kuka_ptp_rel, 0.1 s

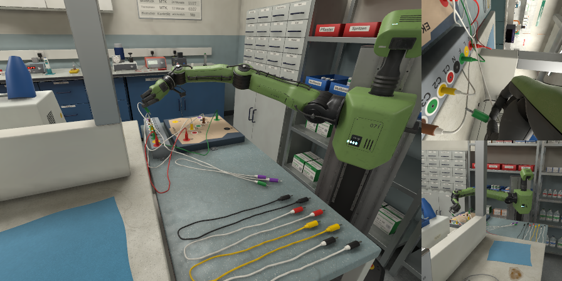R joints -21 107 43 49 42, 511 -732 141, 67 -53 -53, 66 74 9, 0, tips 16 37 107, 19 52 108, 7 45 63, -10 42 56. Torso joints 467. Base. Camera 942 61 411, -66 -61 -45, -68 73 1

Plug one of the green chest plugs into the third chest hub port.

PTP_REL {A1 -0.04, A2 -0.32, A3 0.02, A4 -0.07, A5 -0.33}
